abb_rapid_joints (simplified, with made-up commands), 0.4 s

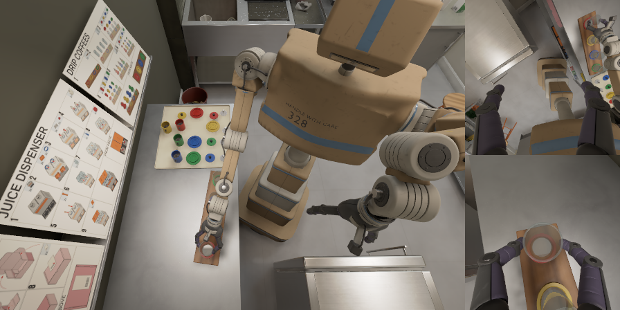R joints 27 -4 -14 47 4 -34 96, 577 -188 94, 64 6 -76, 9 -100 0, 52, tips 0 -34 146, 0 34 147. L joints 144 6 -121 85 -73 55 -108, 384 144 559, 0 0 -100, 0 -100 0, 126, tips 0 75 146, 0 -74 147. Torso joints 707. Base. Camera 601 -48 1134, -41 -22 -89, -47 88 0
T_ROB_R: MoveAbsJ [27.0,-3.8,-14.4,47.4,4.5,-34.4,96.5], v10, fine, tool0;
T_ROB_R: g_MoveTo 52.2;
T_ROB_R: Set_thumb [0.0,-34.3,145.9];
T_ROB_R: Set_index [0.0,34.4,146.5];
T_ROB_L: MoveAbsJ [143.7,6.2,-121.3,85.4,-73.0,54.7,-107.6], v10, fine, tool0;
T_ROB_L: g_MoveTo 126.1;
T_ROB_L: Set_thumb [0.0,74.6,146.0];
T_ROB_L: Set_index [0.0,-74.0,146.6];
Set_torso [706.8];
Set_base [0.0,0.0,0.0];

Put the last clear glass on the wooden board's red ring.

T_ROB_R: MoveAbsJ [27.1,-3.8,-14.4,47.0,4.4,-34.2,96.5], v10, fine, tool0;
T_ROB_R: g_MoveTo 51.1;
T_ROB_R: Set_thumb [0.0,-35.4,145.9];
T_ROB_R: Set_index [0.0,35.5,146.5];
T_ROB_L: MoveAbsJ [143.7,6.1,-121.3,85.4,-73.0,54.7,-107.7], v10, fine, tool0;
Set_base [0.2,0.1,0.0];
